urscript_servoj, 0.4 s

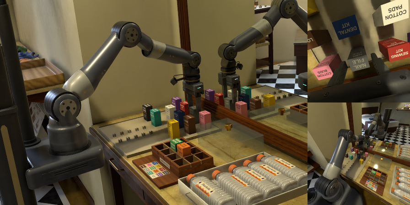R joints -3 59 54 0 67 7, 655 28 78, 0 0 -100, 7 100 0, 62. Torso joints 366. Base. Camera -308 -1479 700, 43 85 -31, 87 -48 -10
servoj([-0.0469, 1.0331, 0.9418, -0.0007, 1.1664, 0.1183])
rq_move(112)
set_torso([0.366])
set_base([0.000, 0.000, 0.0000])

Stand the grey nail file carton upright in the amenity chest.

servoj([-0.0468, 1.0442, 0.9427, -0.0012, 1.1555, 0.1185])
rq_move(166)
set_base([0.000, 0.000, -0.0001])
